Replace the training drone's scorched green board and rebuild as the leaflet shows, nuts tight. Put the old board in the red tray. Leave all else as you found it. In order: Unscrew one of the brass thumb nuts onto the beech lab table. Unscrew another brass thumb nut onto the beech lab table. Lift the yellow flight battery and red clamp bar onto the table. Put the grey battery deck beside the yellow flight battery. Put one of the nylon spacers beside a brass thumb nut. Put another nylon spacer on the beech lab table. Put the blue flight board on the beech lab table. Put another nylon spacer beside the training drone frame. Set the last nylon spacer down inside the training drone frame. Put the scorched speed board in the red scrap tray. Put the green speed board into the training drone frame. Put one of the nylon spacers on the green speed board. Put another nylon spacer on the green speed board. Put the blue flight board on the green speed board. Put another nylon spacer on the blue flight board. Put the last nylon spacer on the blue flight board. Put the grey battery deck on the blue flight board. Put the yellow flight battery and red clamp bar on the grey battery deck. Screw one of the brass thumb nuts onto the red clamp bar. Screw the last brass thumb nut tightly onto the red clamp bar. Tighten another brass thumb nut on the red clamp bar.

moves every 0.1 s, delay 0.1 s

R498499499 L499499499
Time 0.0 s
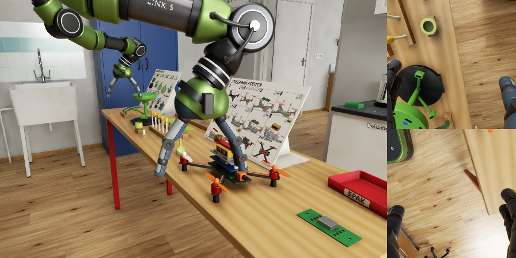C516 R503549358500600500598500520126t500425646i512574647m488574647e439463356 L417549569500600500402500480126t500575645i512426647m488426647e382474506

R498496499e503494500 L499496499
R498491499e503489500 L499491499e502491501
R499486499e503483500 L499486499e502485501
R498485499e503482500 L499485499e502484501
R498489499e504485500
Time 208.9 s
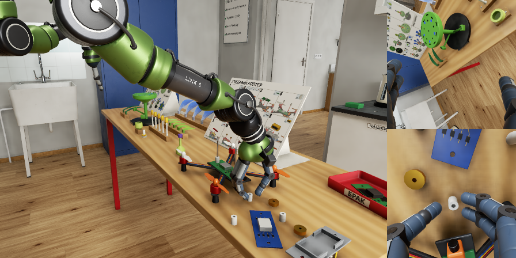C516 R537588403494600498404494472026t500478645i512521646m488521646e459485363 L404523551522570568478572434126t500575645i512426647m488426647e369490445

hold
hold
hold
Rt500508500i500493500m500492500
Rt500501500i500499500m500499500
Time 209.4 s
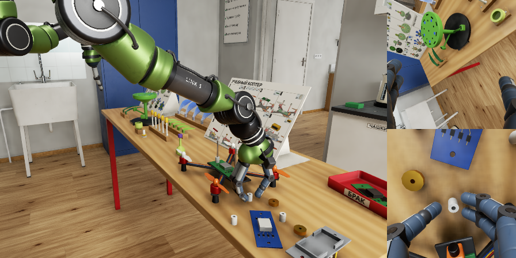C516 R537589402494600498404494472026t500478645i512521646m488521646e459485363 L404523551522570568478572434126t500575645i512426647m488426647e369490445

Rt500505498i500497499m500496499
Rt500505500i500496500m500495500
Rt500504500m500496500
Rt500503501m500496501
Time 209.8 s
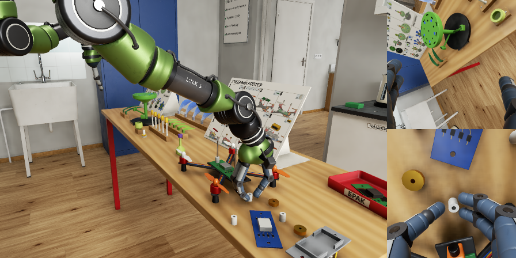C516 R537589403494600498404494472015t500484645i512517646m488516646e459485363 L404523551522570568478572434126t500575645i512426647m488426647e369490445

Rt500503500i500496500m500496500
Rt500501500i500499500m500499500
Rt500505498i500496499m500496498
Rt500501500i500499500m500499500
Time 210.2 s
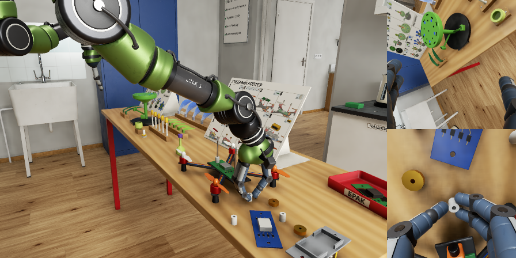C516 R537589403494600498404494472008t500487645i512513646m488512647e459485363 L404523551522570568478572434126t500575645i512426647m488426647e369490445

Rt500503499i500498499m500497499
Rt500505498i500496498m500495498
hold
Rm500496499
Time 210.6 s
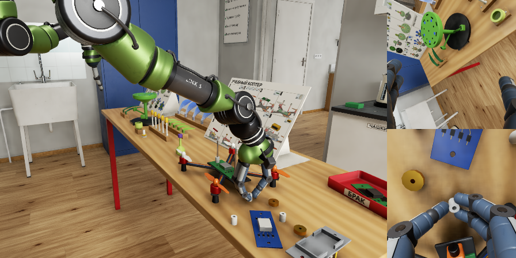C516 R537589403494600498404494472004t500489645i512512646m488510646e459485363 L404523551522570568478572434126t500575645i512426647m488426647e369490445

Ri500497499
hold
Rt500501500i500499500m500499500
Rt500501500
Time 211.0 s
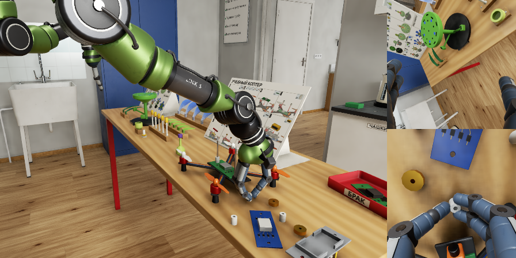C516 R537589403494600498404494472002t500491644i512511645m488508646e459485363 L404523551522570568478572434126t500575645i512426647m488426647e369490445

hold
Ri500498500
R499496499t500502499m500498499
R499489499
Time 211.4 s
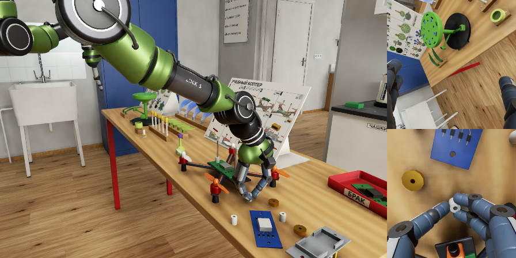C516 R537589403494600498404494472003t500490644i512511646m488509646e459485363 L404523551522570568478572434126t500575645i512426647m488426647e369490445

R499479501
R497469505
R496458513500498500500
R493450520500496500500
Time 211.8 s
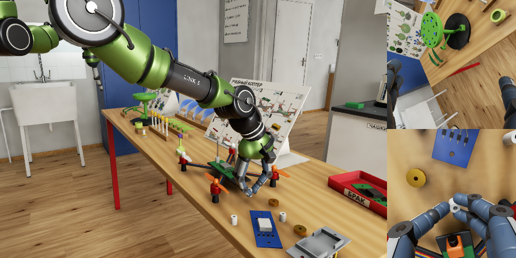C516 R537584403494600498404494472003t500490644i512511646m488509646e456486361 L404523551522570568478572434126t500575645i512426647m488426647e369490445

R491445528500495500500t500503499i500498499m500498499
R488445533500494500500t500504499i500497499m500497499
R487448536500493500500
R487454536500493500500
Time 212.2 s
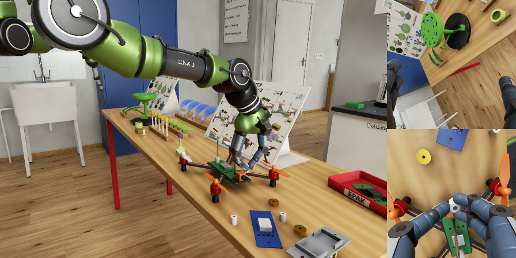C516 R535569410495600498406495468002t500490644i512511646m488509646e451488360 L404523551522570568478572434126t500575645i512426647m488426647e369490445

R488464533500494501500
R491476528500495501500
R493488520500496501500t500502500i500498500m500498500
R496500512t500501500i500499500m500499500
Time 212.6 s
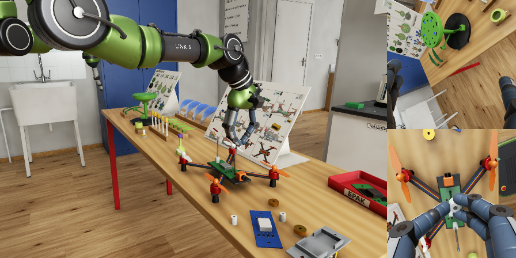C516 R531557421495600497408494462002t500491644i512511646m488509646e450487362 L404523551522570568478572434126t500575645i512426647m488426647e369490445

R497505506
Rt500502499i500498499m500498499
R499503500
Rt500501500m500499500
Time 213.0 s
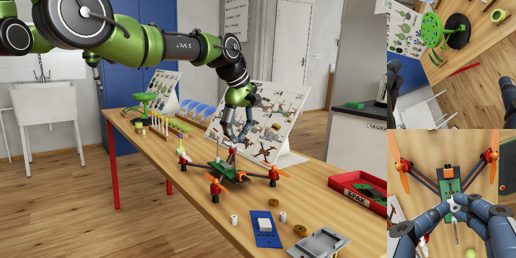C516 R530557424494600497409494459003t500490645i512511646m488509646e451487363 L404523551522570568478572434126t500575645i512426647m488426647e369490445

Ri500499500
hold
Rt500501500
Ri500499500
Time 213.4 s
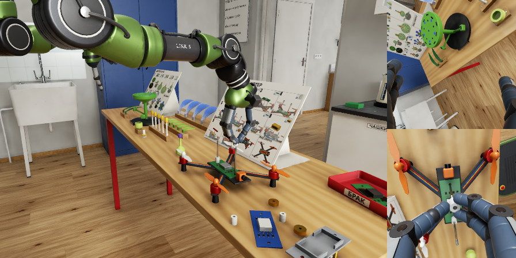C516 R530558424494600497409494459003t500490645i512511647m488509647e451487364 L404523551522570568478572434126t500575645i512426647m488426647e369490445

R501500499500500501500
R501501499
R501503499499500502500
R501504499
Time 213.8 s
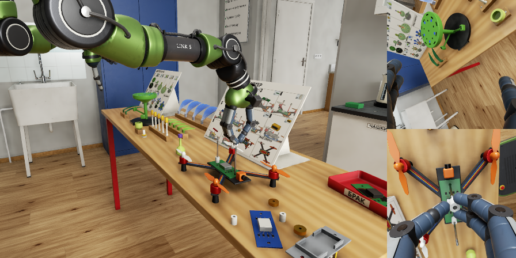C516 R530558424494600497409493459003t500490646i512511647m488509647e452487364 L404523551522570568478572434126t500575645i512426647m488426647e369490445

R500505499
R500505499
R500505499
R500504499
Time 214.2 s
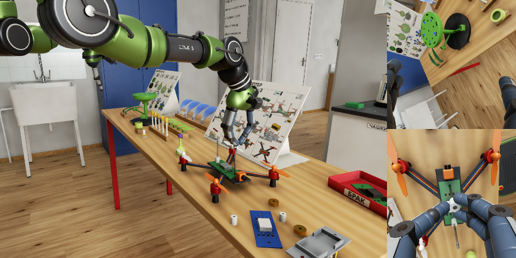C516 R531559424492600496409492459003t500489646i512511647m488509647e453487365 L404523551522570568478572434126t500575645i512426647m488426647e369490445

hold
hold
hold
R499500499
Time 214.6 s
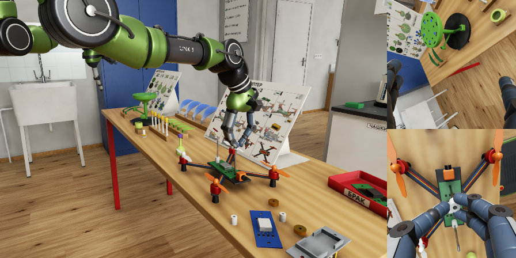C516 R531561424493600496409492460003t500489646i512511647m488509647e453486365 L404523551522570568478572434126t500575645i512426647m488426647e369490445

hold
hold
hold
R499501499
R499503499
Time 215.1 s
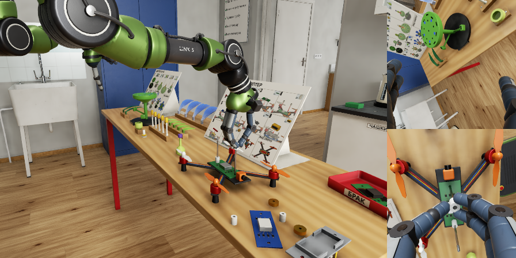C516 R531561424493600496409492460003t500489646i512511647m488509647e453487365 L404523551522570568478572434126t500575645i512426647m488426647e369490445

R499504499
R499505500
R500505499
R500505499
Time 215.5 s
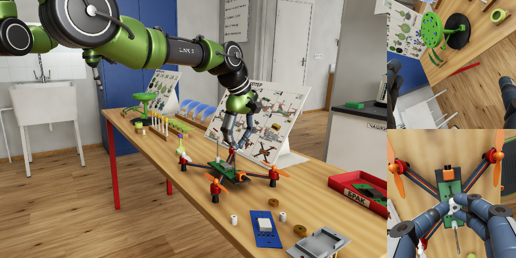C516 R530562424492600496409492459003t500490646i512511647m488509647e453486365 L404523551522570568478572434126t500575645i512426647m488426647e369490445

hold
R499502499
hold
hold
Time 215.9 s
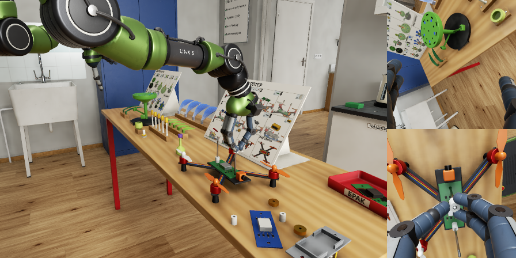C516 R531563424492600496409492460003t500489646i512511647m488509647e453486365 L404523551522570568478572434126t500575645i512426647m488426647e369490445

hold
hold
R500505499
R500512499
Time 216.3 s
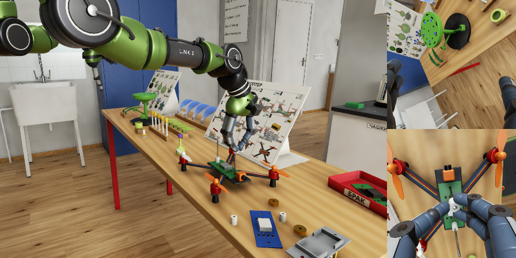C516 R530563424493600496409492459003t500489646i512511647m488509647e453486365 L404523551522570568478572434126t500575645i512426647m488426647e369490445

R500520499
R500526499
R499529499
R499530499
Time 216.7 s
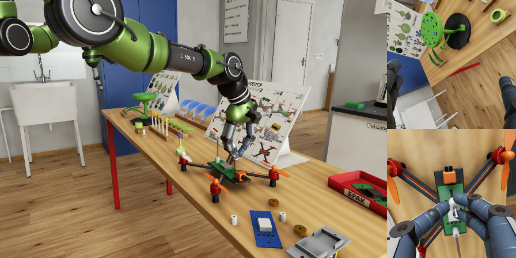C516 R531569424492600496409491460003t500489646i512511647m488509647e455486366 L404523551522570568478572434126t500575645i512426647m488426647e369490445

R499528499
R499524499
R500518499
R500513499
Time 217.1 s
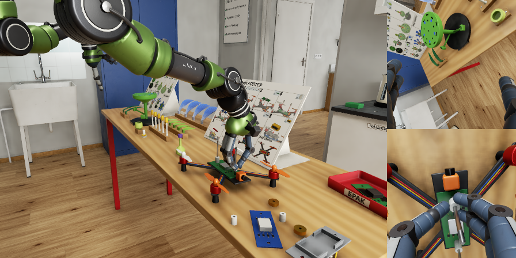C516 R531578424492600496409491460003t500489646i512511647m488509647e458485369 L404523551522570568478572434126t500575645i512426647m488426647e369490445

R499508499
hold
hold
hold
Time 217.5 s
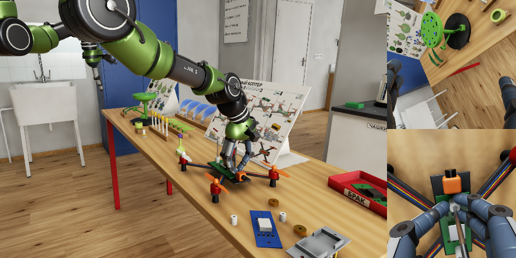C516 R530580424493600496409492460003t500489646i512511647m488509647e459484370 L404523551522570568478572434126t500575645i512426647m488426647e369490445

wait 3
Rt500500499i500500499m500501500
Rt500497500i500503500m500504500
Rt500491500i500508500m500510500
R500499499t500487500i500511500m500514500
Ri500510500m500512500
hold
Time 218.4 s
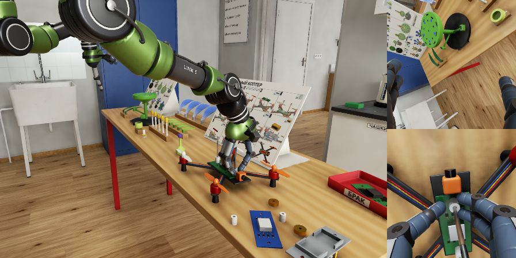C516 R530581424492600496409492459018t500482646i512517646m488517646e459484370 L404523551522570568478572434126t500575645i512426647m488426647e369490445

Rm500503500
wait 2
R499498499
R499496499
R499489499
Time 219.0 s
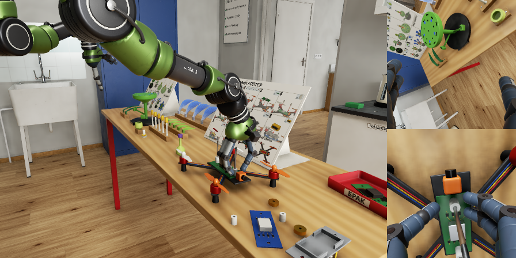C516 R531580424493600496409492460031t500476645i512524647m488523646e459484370 L404523551522570568478572434126t500575645i512426647m488426647e369490445

R500480499
R500468499
R499457499
R499450499
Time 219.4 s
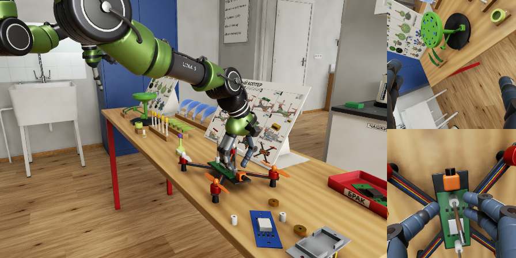C516 R531576424493600496409492460031t500476645i512524647m488523646e457485368 L404523551522570568478572434126t500575645i512426647m488426647e369490445

R499449499
R499459499
R499472498
R500482495500501500500
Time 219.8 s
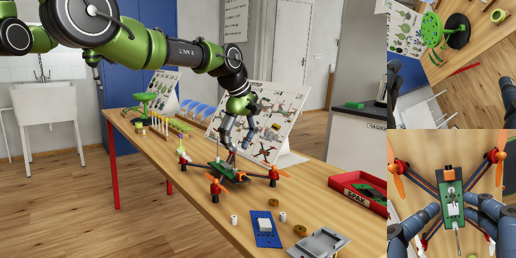C516 R531561424493600497409492460031t500476645i512524647m488523646e453486365 L404523551522570568478572434126t500575645i512426647m488426647e369490445

R501487490500503500500
R503494477501507499500
R504502463501511499500
R506514447501515498500
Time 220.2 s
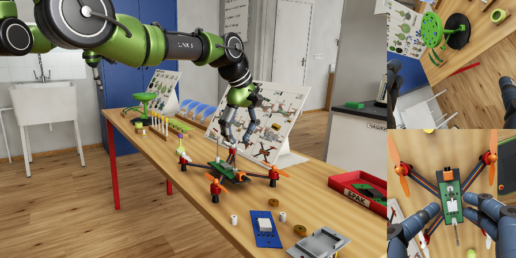C516 R531557422493600497408492462031t500476645i512524647m488523646e452487363 L404523551522570568478572434126t500575645i512426647m488426647e369490445

R508522438501518497500
R509529432500520497500
R509533430500520496500
R509536430500520496500
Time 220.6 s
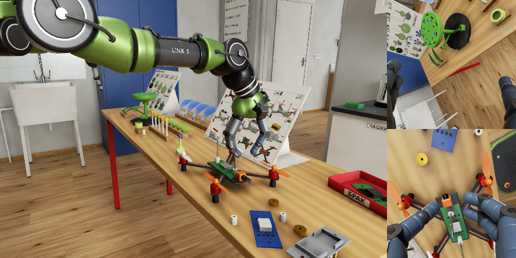C516 R533562405495600499403495478031t500476645i512524647m488523646e447489357 L404523551522570568478572434126t500575645i512426647m488426647e369490445

R508539432500520496500
R507538438500519496500
R506537445500516497500
R504531458499512498500
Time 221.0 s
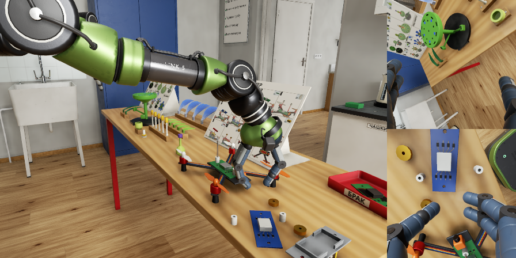C516 R536573385498600500400498498031t500476645i512524647m488523646e444489353 L404523551522570568478572434126t500575645i512426647m488426647e369490445

R503524471499508498500
R501515484
hold
hold
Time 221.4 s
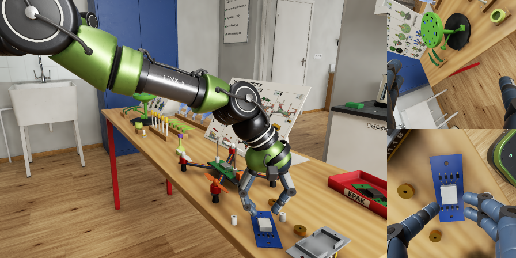C516 R537582374500600500400500510031t500476645i512524647m488523646e445489352 L404523551522570568478572434126t500575645i512426647m488426647e369490445

hold
hold
R500507499
R501513499500500501500
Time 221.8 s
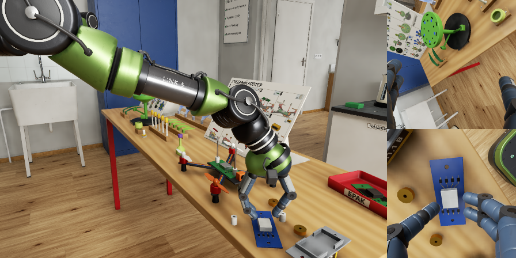C516 R537583374501600500400501510031t500476645i512524647m488523646e445489352 L404523551522570568478572434126t500575645i512426647m488426647e369490445

R501517499
R501517500
R500512500501500500500
hold
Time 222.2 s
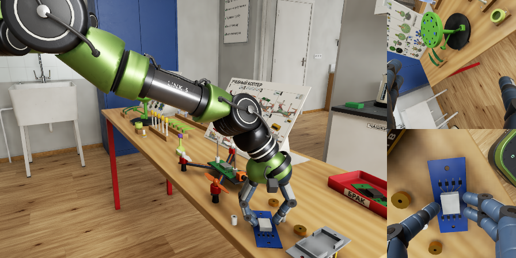C516 R538587374500600500400500510031t500476645i512524647m488523646e448489353 L404523551522570568478572434126t500575645i512426647m488426647e369490445

R499502499
hold
hold
hold
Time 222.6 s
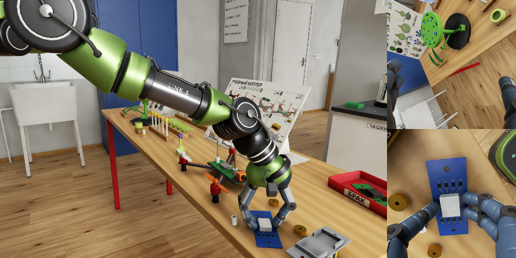C516 R538589374500600500400500510031t500476645i512524647m488523646e449489353 L404523551522570568478572434126t500575645i512426647m488426647e369490445

Rt500504500i500496500m500496500
Rt500505500i500495500m500495500
Rt500505500i500495500
Rt500504500i500495500m500495500
Rt500502499i500498499m500498499
Rt500506497i500496498m500496498
Rt500508497i500495498m500495498
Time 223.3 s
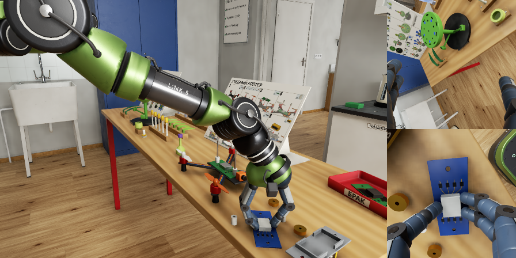C516 R538589374500600500400500510023t500479646i512520647m488519647e449489353 L404523551522570568478572434126t500575645i512426647m488426647e369490445

Rt500507498
Ri500494498
hold
R500498499
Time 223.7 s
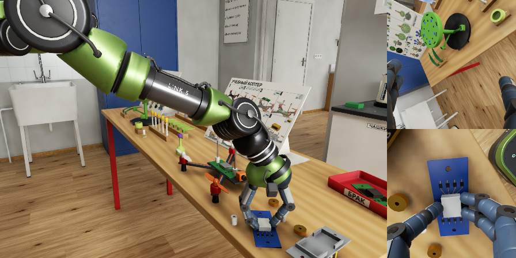C516 R538589374500600500400500510022t500480645i512520646m488519646e449489353 L404523551522570568478572434126t500575645i512426647m488426647e369490445

R499492499
R499484501
R498473507500498500500
R496464516500495500500
